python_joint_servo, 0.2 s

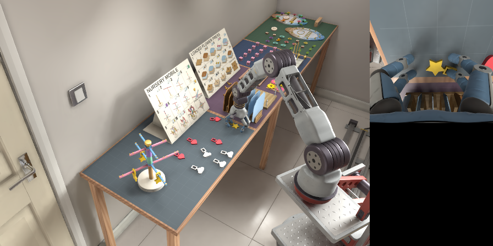R joints 93 55 92 0 33 -31, 239 -608 791, 0 0 -100, 49 -87 0, 66, tips 19 -41 143, 18 41 142, -18 41 142, -18 -41 142. Torso joints 441. Base. Camera 1164 559 2047, -34 -68 -64, -89 45 0
arm.servo_j([1.615, 0.952, 1.607, -0.006, 0.583, -0.547])
arm.gripper.move(0.066)
arm.move_thumb(0.019, -0.041, 0.143)
arm.move_index(0.018, 0.041, 0.142)
arm.move_middle(-0.018, 0.041, 0.142)
arm.move_ring(-0.018, -0.041, 0.142)
torso.move(0.441)
base.move(0.000, 0.000, 0.000)

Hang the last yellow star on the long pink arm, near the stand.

arm.servo_j([1.600, 0.953, 1.608, -0.007, 0.585, -0.530])
arm.move_thumb(0.019, -0.041, 0.142)
arm.move_middle(-0.018, 0.041, 0.143)
